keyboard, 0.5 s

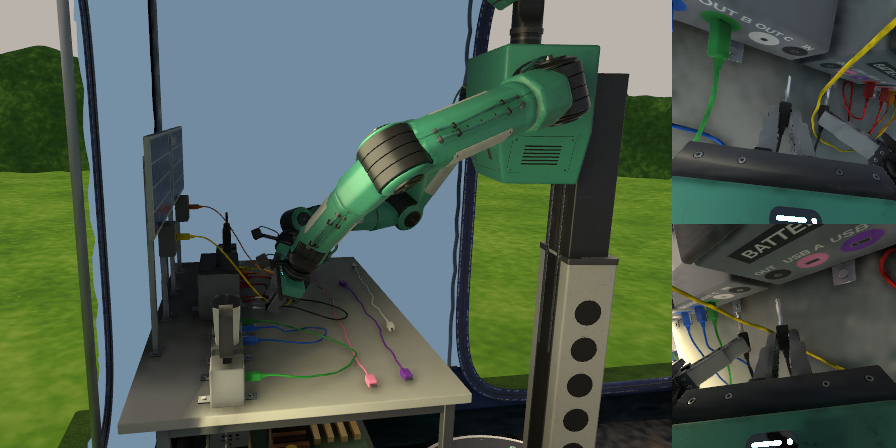R -161 454 1326, -28 81 -52, -17 49 85, 13. L -144 454 1247, -45 80 39, -16 -50 85, 13. Base. Camera 509, 0 20 98, 100 -2 0

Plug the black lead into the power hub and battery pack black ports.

R> a1 f4 s3 x13 L> a3 f4 w2 x13
